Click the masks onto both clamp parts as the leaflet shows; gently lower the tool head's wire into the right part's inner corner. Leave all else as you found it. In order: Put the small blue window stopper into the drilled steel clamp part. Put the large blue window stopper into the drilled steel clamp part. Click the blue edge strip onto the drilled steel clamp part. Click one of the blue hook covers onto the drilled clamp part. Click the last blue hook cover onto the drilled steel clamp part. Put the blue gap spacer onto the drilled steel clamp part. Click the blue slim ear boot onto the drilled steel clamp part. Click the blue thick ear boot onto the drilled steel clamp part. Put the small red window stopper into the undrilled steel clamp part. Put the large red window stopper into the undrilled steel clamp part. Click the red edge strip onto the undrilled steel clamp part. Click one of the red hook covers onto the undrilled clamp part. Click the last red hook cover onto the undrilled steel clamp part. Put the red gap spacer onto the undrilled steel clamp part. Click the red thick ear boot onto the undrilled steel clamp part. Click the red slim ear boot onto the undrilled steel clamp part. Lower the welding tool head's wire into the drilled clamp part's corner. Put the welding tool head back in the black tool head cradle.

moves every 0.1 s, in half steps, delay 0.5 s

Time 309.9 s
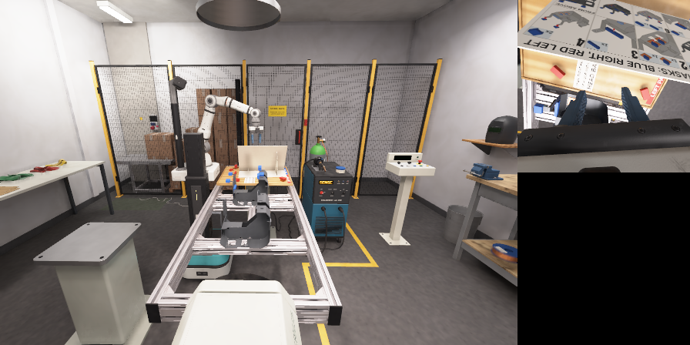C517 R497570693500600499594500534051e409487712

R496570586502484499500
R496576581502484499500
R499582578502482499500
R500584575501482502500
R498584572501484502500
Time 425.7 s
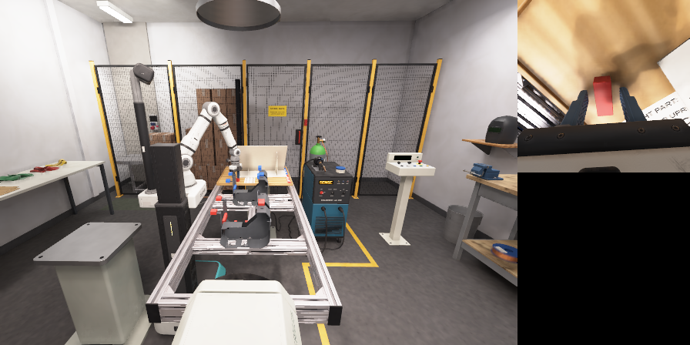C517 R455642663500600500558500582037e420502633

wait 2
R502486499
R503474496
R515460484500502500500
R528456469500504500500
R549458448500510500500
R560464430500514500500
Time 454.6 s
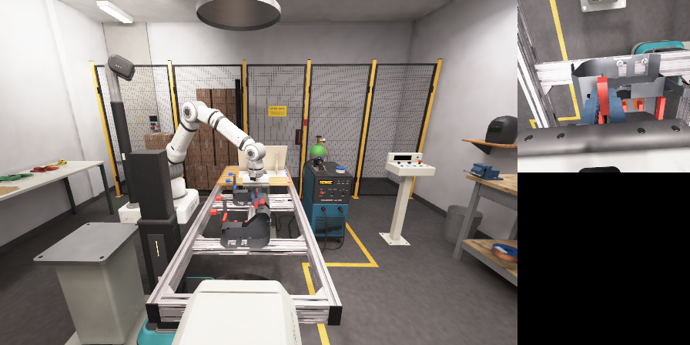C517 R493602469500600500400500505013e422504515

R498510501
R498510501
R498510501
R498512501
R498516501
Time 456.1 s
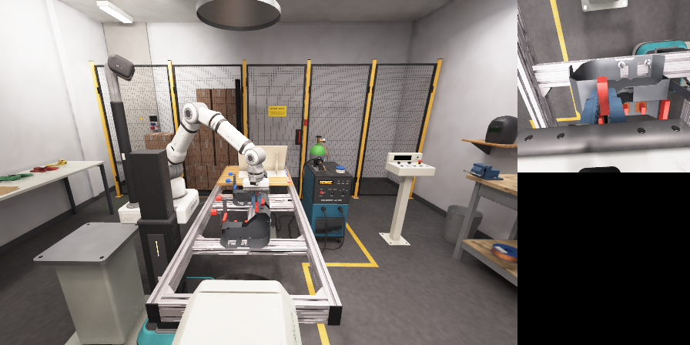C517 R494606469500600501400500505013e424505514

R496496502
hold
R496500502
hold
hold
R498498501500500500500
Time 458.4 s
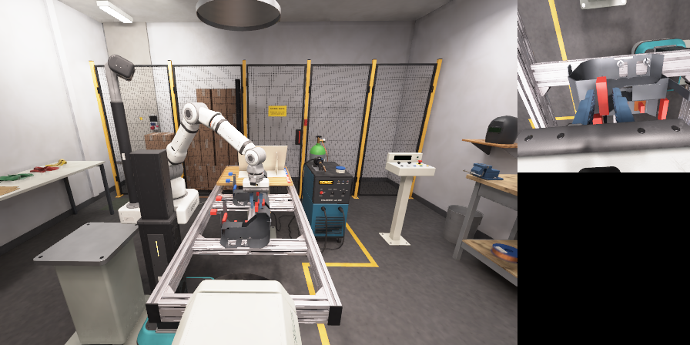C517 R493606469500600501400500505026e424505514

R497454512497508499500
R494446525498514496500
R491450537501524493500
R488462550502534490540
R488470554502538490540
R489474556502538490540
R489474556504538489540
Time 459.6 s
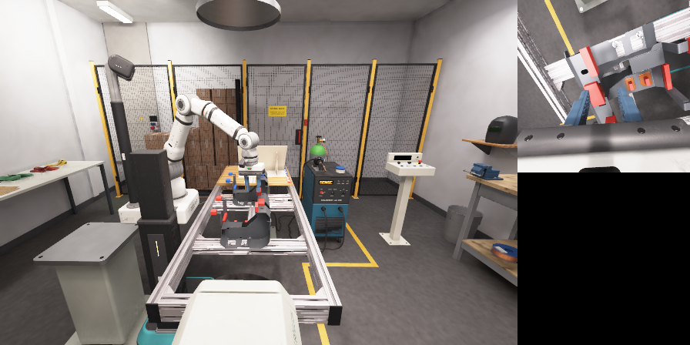C517 R490591484509600499408509538050e410493527

R489472556508538489500
R490472558508536489500
R490472558508536489500
R490472558510536489500
R489472556512536488500
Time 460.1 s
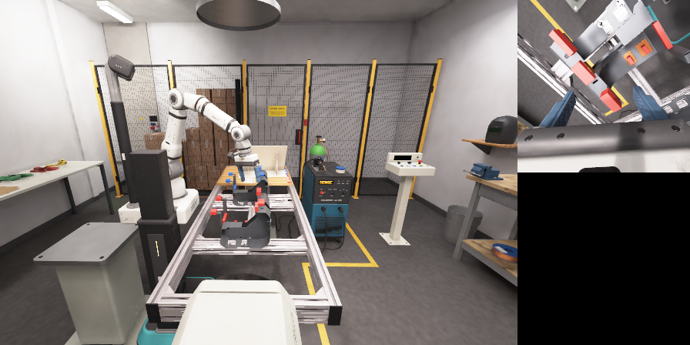C517 R487583498519598498427515567095e398487537

R489470556513536490500
R490470558513536490500
R490472558513536490500
R489472556513536490500
R491472555513534490500
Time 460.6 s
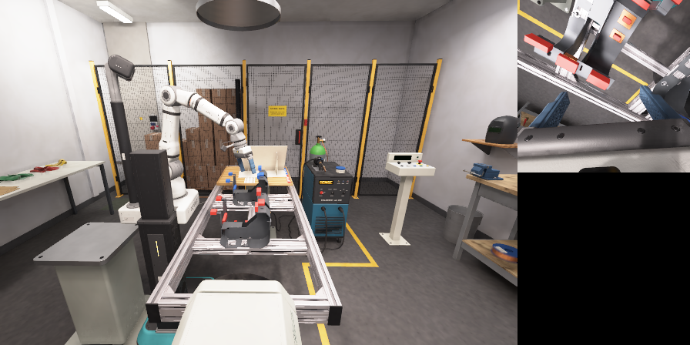C517 R484576513528596498456515588105e385484544

R492472553513530490500
R492476548512524492500
R494480538506514495500
R497488526504506498500
R498494514502502499500
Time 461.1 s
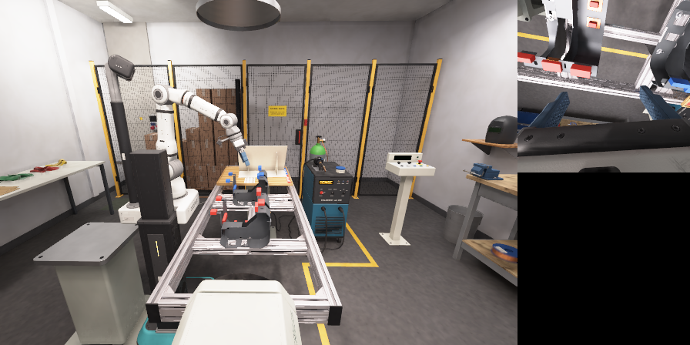C517 R480569528536593498488507599105e373483549

hold
hold
hold
hold
B496500499
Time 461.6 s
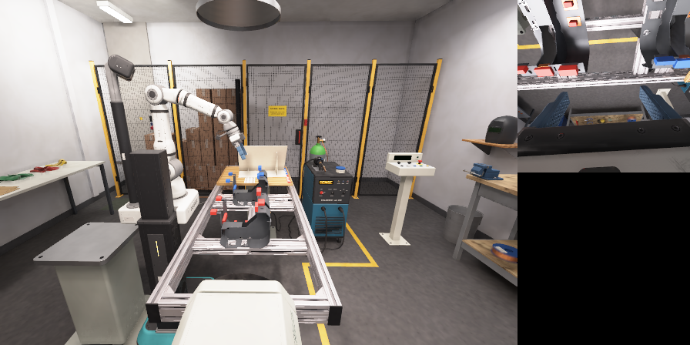C517 R479564538540592498504501600105e366483550

B488500499
B479500497
B471500495
B464500493
B459501491
B454501489
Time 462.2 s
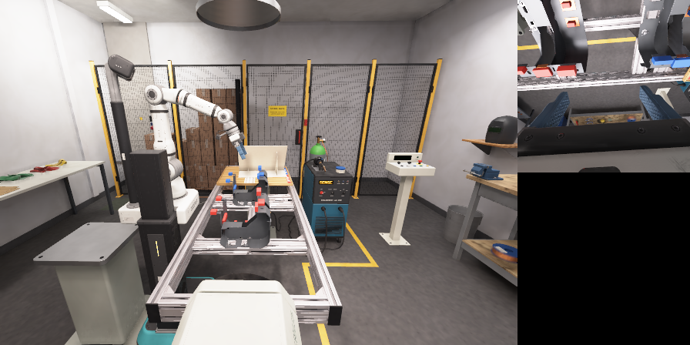C517 R479564537540591498504501600105e366483548

B451501489
B450501489
B451501490
B453501491
B457502492
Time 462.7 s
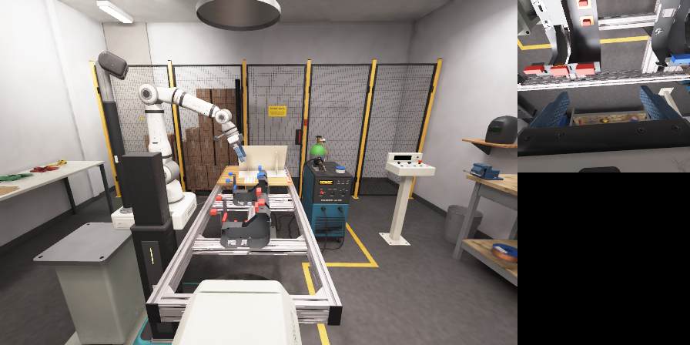C517 R478564519540591497504501600105e366483528

B463502494
B471502497
B479502500
B488503502
B495503502
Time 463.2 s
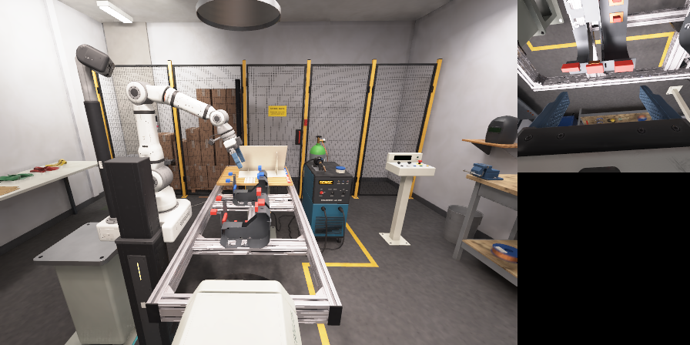C517 R477564490540591496507501600105e365483504

B496503502
B494503502
B490503502
B487503503
B483503503
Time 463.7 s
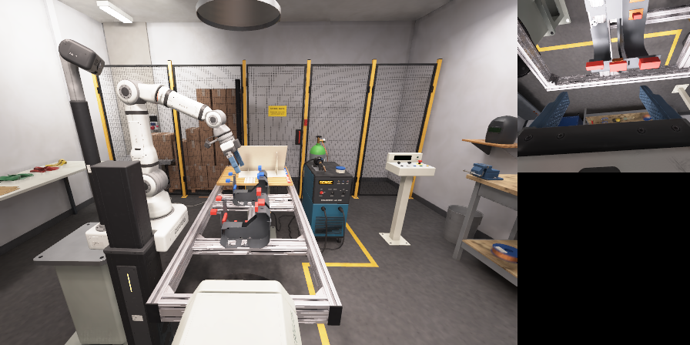C517 R476564477540591496509501600105e364483495

B479503503
B476502503
B472502505
B469502505
B466502507
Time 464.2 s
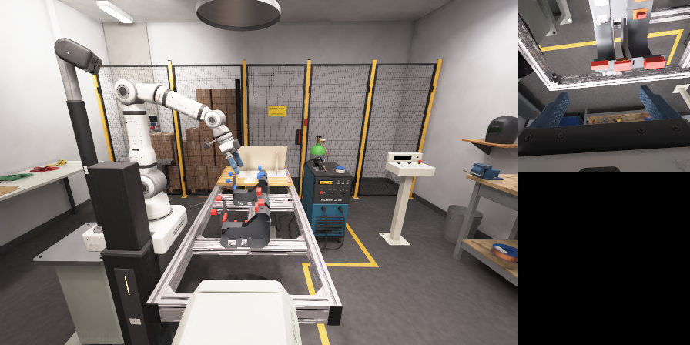C517 R476564472540591496509501600105e364483489

B463501508
B459501508
B457501509
B455501509
B453500509
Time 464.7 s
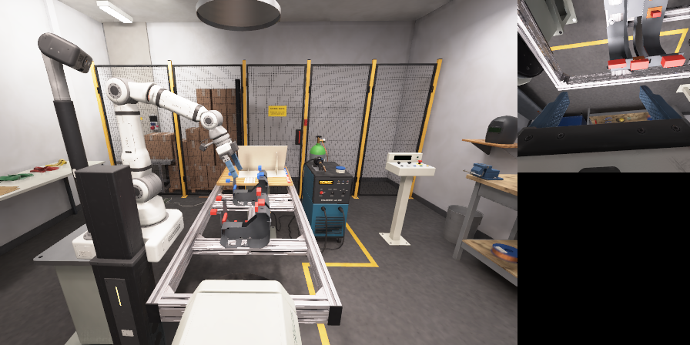C517 R474564460540591495509501600105e363483478

B450500509
B449500510
B447499510
B446499510
B445498511
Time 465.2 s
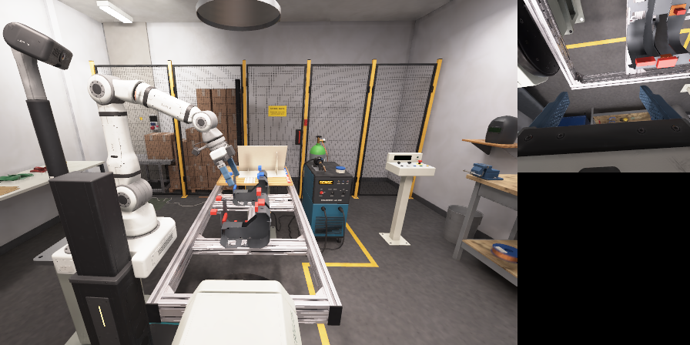C517 R472564436540591495509501600105e360483451

B444498511
B444497511
B443497510
B443497508
B443497506
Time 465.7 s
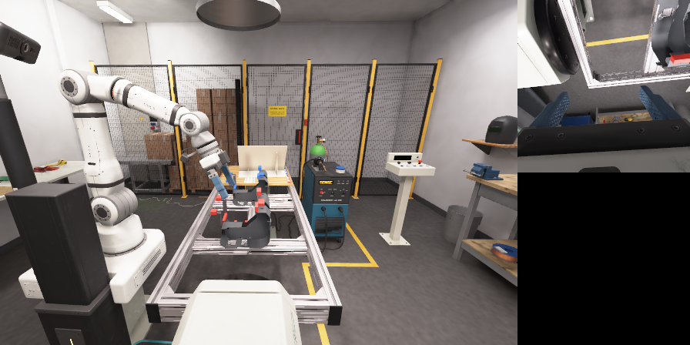C517 R470564409540591495509501600105e358483424

B444496504
B445496502
B446496498
B446497496
B448497494
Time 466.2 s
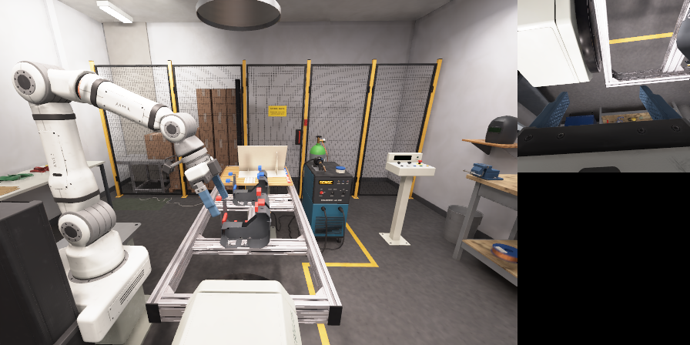C517 R467564381540591496508501600105e355483394

B450497494
B452497494
B454497493
B456497491
B458498490
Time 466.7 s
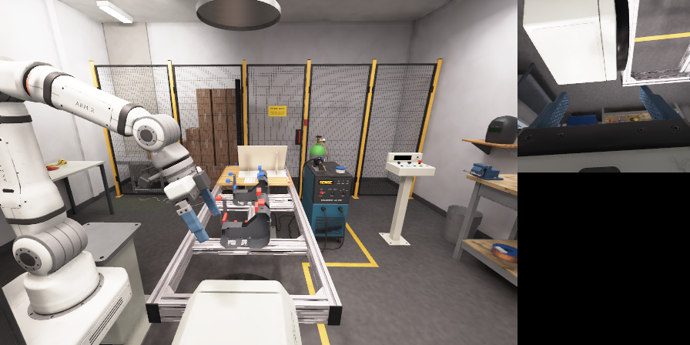C517 R465564355540591497506501600105e352483366

B461498490
B464498490
B468498491
B471498491
B474499491
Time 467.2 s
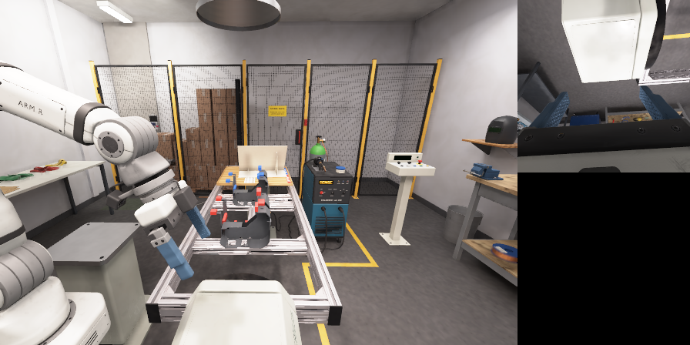C517 R463564331540591497505501600105e351483343

B477499491
B480499491
B484499491
B488499491
B492499491
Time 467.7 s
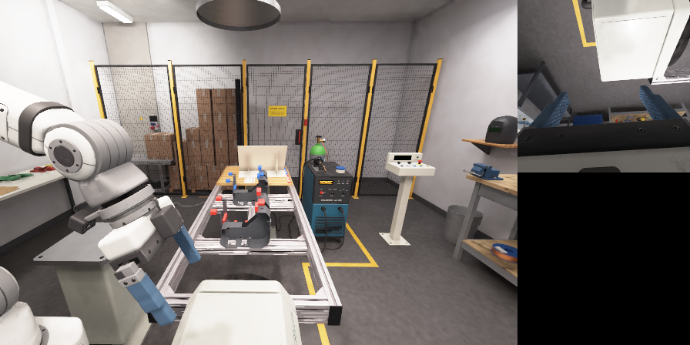C517 R462564314540591497505501600105e350483326

B496499491
B498499494
B496499499
B492500506
B488499514
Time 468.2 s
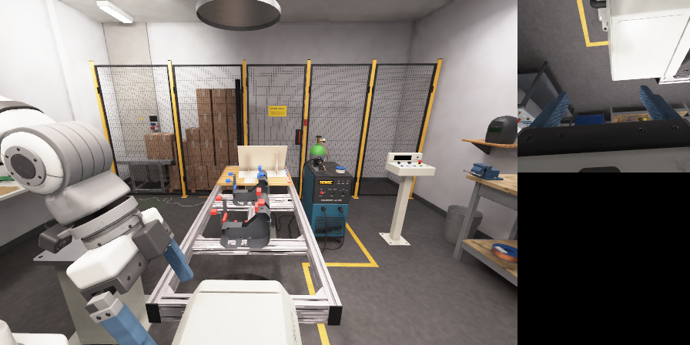C517 R462564305540591497505501600105e350483318

B484499524
B480499532
R500500500 B476498539
B472498544
B468498548
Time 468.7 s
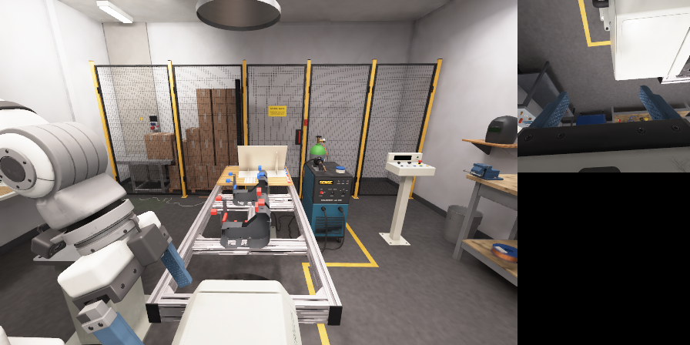C517 R462564302540591497505501600105e349483315

B465498553
B461497559
R502500499 B459496564
B456496569
B453494574
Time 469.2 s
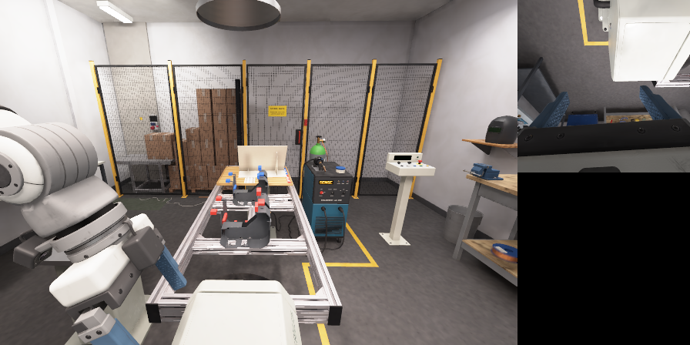C517 R461564302540591502494501600105e348483301

B451493574
B450493577
B448492579
B445489579
B443488578
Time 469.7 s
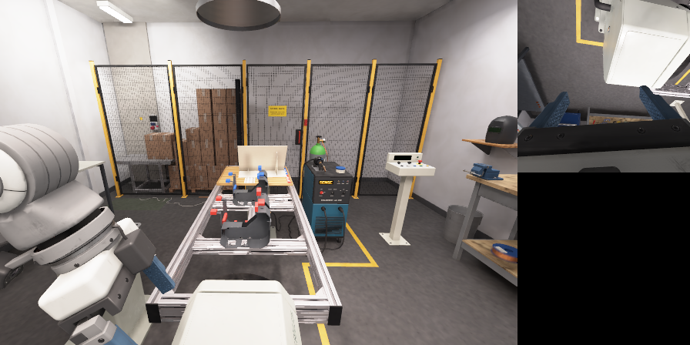C517 R459563302540591509475501597105e349483278

B445491578
B443488578
B440484571
B442487571
B444489572
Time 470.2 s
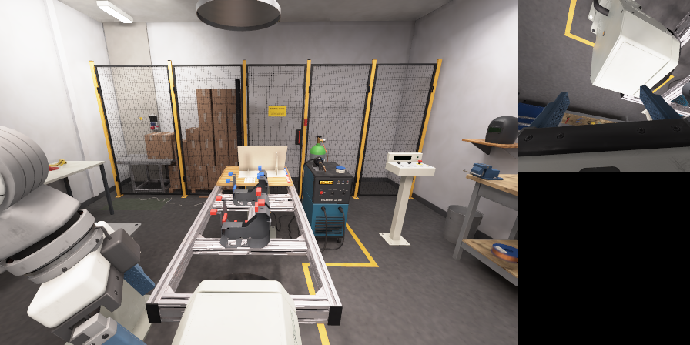C517 R457564301536591519451501587105e356483249

B442484564
B444482564
B448486565
B450484566
B451480556
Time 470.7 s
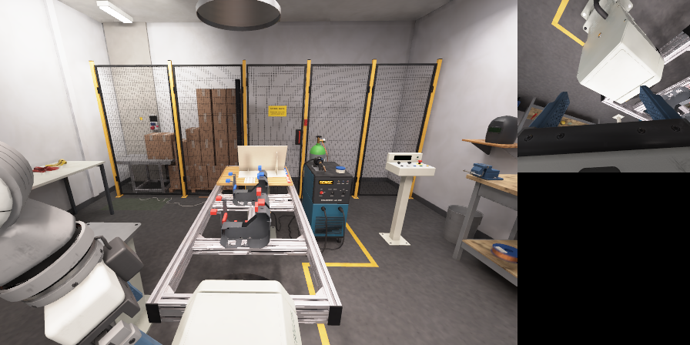C517 R452564300528592529427501569105e370483221

B455481556
B460483555
B462480547
B466477540
B471478539
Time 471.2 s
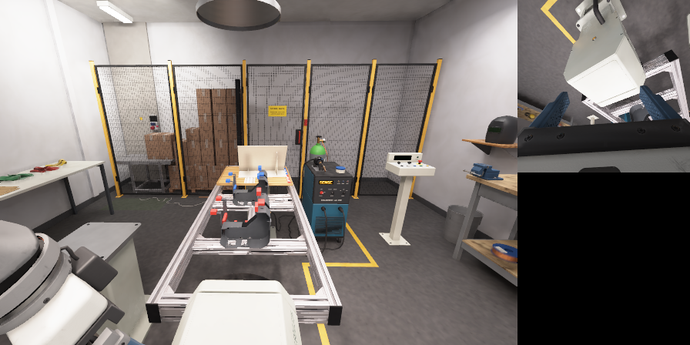C517 R450563295522591535413501550105e392483200

B474478536
R491496495 B476476527
B481475523
B486476517
B490475508
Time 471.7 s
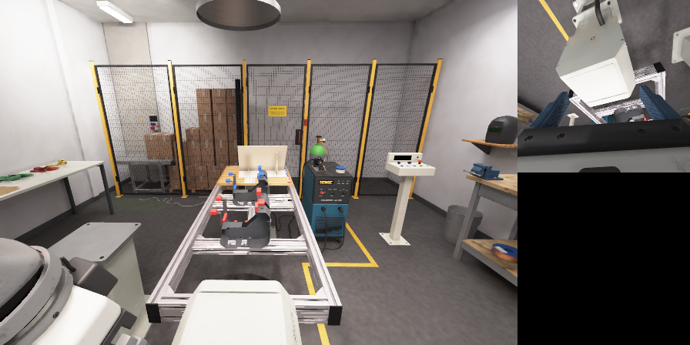C517 R453564294513592538405500532105e410483187

B494473500
R507502506
R500500500 B501473494
B498473499
B491474505
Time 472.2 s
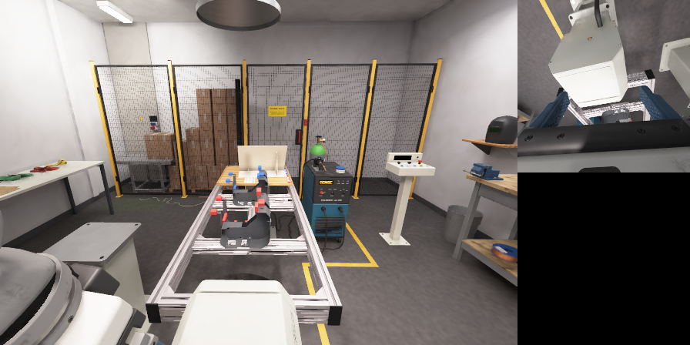C517 R451563290509591540402501520105e422483182

B484474504
B478475505
B472475509
B466475513
B461475517
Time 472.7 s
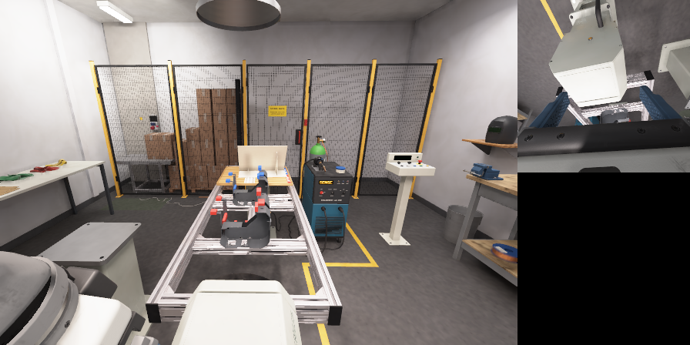C517 R452564291508591540402501518105e425483181

B457476521
R497500499 B453476523
B451476526
B449476527
B448476530
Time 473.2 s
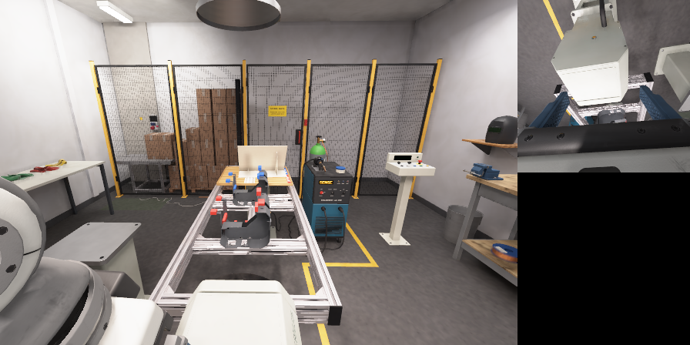C517 R461564289505591540401501511105e443483178

B448475530
B449475530
B451475528
B453475526
B457474523
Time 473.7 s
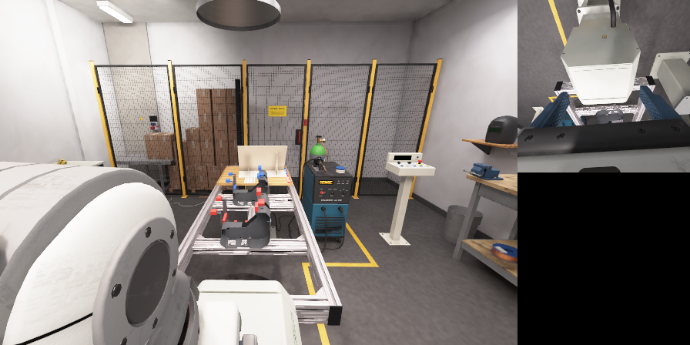C517 R475564287501591541400501500105e470483174

B461474520
B466473515
B470473510
B476472504
R500500500 B482472498
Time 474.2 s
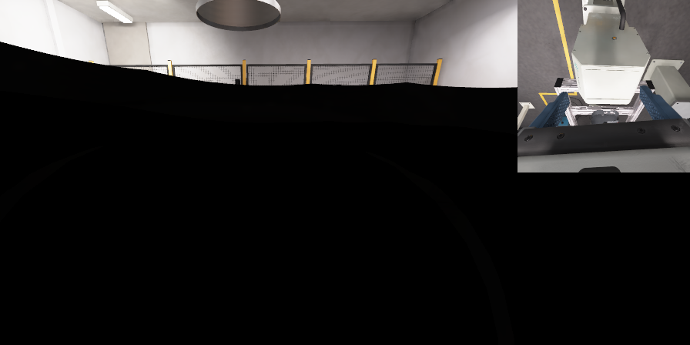C517 R489564286496591540401501488105e496483173

B488472491
B492471489
B491471492
R498500501 B487471500
B483472506
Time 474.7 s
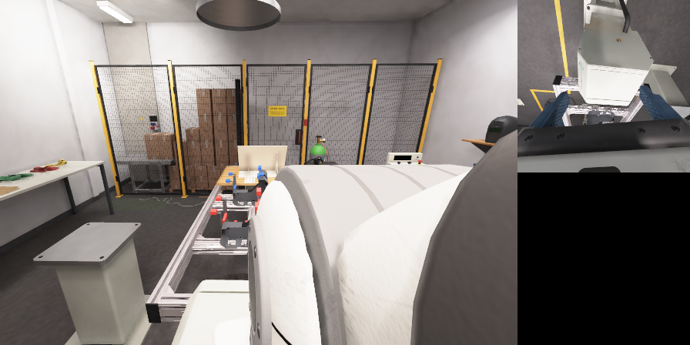C517 R495564285493591540402501480105e509483173

B478472509
B474472514
B470472520
B466472525
R500500500 B462472532
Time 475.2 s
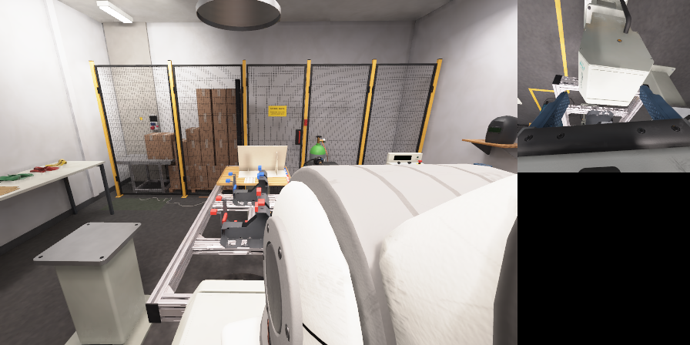C517 R496564286492591540402501478105e513483174

B459472537
B456472544
B452472550
R500500500 B449471556
B447471560
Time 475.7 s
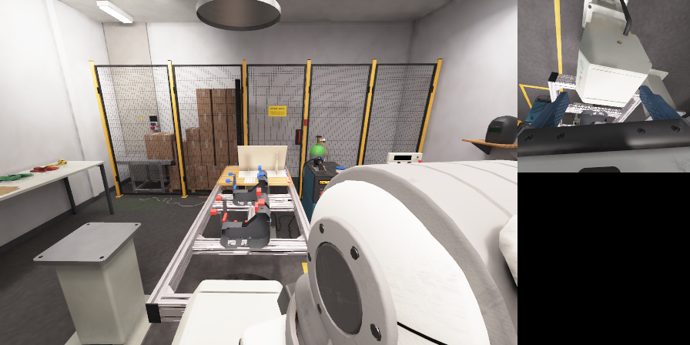C517 R499564286488591539405501469105e528483177

B446471565
B443469567
B442469570
B442470571
B440468571
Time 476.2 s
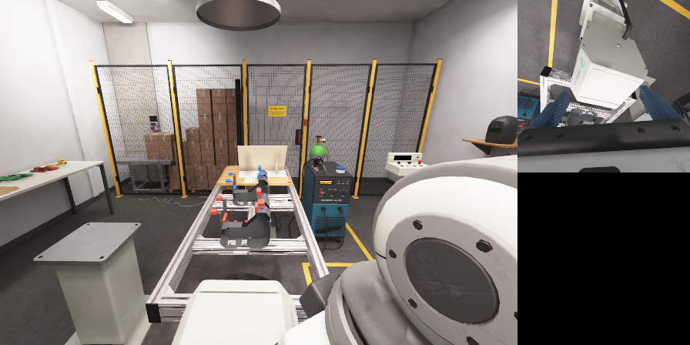C517 R504564286482591536411501454105e551483183

R498500501 B438465569
B440468569
B441468570
B439464562
B442464563
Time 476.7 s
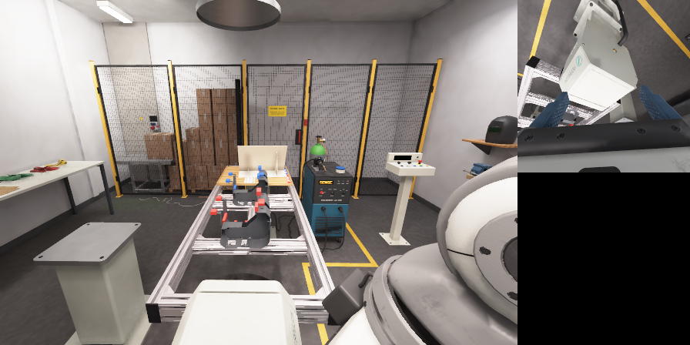C517 R508563284474591531424501435105e579483198

B447467562
B446464558
B447460551
B451463553
B455463554
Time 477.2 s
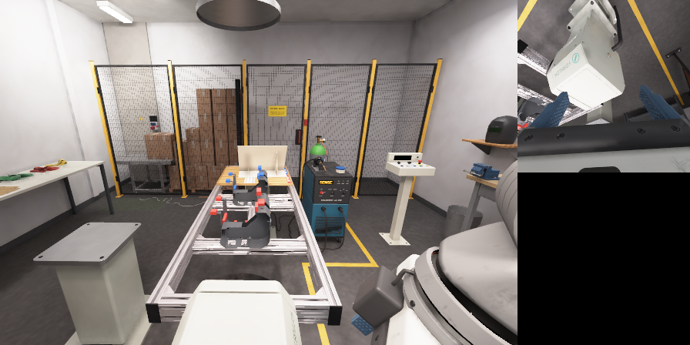C517 R514564289467591524443501418105e605483219

B456460546
R495502509 B458458543
B463460541
B467459538
R504498494 B471457529
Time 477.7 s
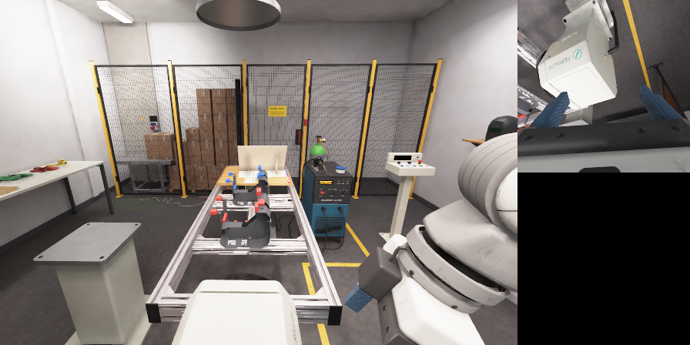C517 R519564289463592515464501407105e623483243

B476456527
B481456523
B484455515
B488454509
R495502504 B493454503
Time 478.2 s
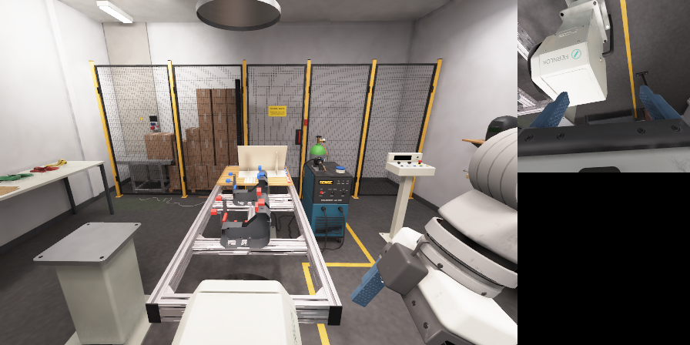C517 R523563292460591509479501402105e632483264

B498454496
hold
B502453487
B500453492
B497453493
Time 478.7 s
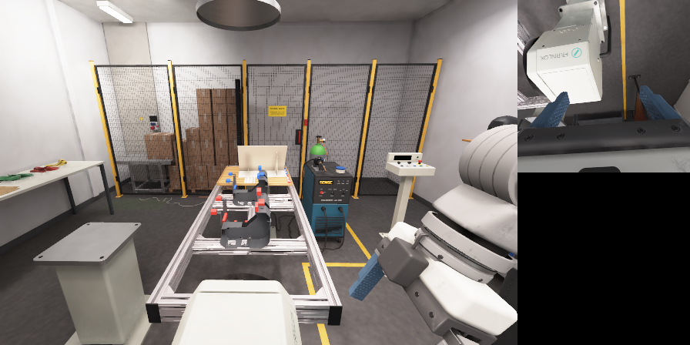C517 R524564294460591505489501401105e636483274

B494453491
B491453488
R499500503 B489453485
B486454484
B484454483
